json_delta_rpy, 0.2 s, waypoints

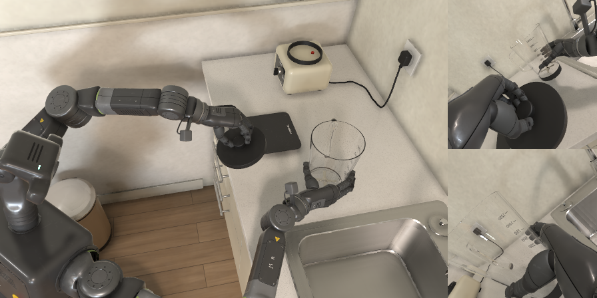R 652 -513 125, 94 33 -11, 34 -94 3, 96, tips 13 -8 124, 19 115 117, 2 113 122, -14 111 120, -28 108 100. L 578 -273 157, 21 -30 -93, -60 71 -36, 28, tips 15 -25 124, 21 -69 126, 4 -67 125, -12 -62 122, -27 -64 109. Camera -25 -629 970, 53 36 -77, 56 -83 0

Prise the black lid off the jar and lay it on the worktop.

{"right": {"position": {"x": -0.2, "y": -9.1, "z": -24.4}, "rotation": {"roll": 0.9, "pitch": -0.3, "yaw": -1.2}, "grip": 0.96, "thumb": {"thumb_x": 5.4, "thumb_y": 47.9, "thumb_z": -1.2}, "index": {"index_x": 0.2, "index_y": -11.7, "index_z": 3.7}, "middle": {"middle_x": 2.8, "middle_y": -18.4, "middle_z": 2.6}, "ring": {"ring_x": 1.1, "ring_y": -10.8, "ring_z": 3.1}, "little": {"little_x": 0.1, "little_y": 0.1, "little_z": 0.1}}, "left": {"position": {"x": -3.8, "y": -24.5, "z": -42.4}, "rotation": {"roll": 2.0, "pitch": -0.1, "yaw": -3.5}, "grip": 0.13, "thumb": {"thumb_x": 2.0, "thumb_y": -17.2, "thumb_z": -4.1}, "index": {"index_x": -1.3, "index_y": 11.9, "index_z": -3.2}, "middle": {"middle_x": 1.0, "middle_y": 5.2, "middle_z": -1.7}, "ring": {"ring_x": 0.0, "ring_y": -0.2, "ring_z": 0.0}}}
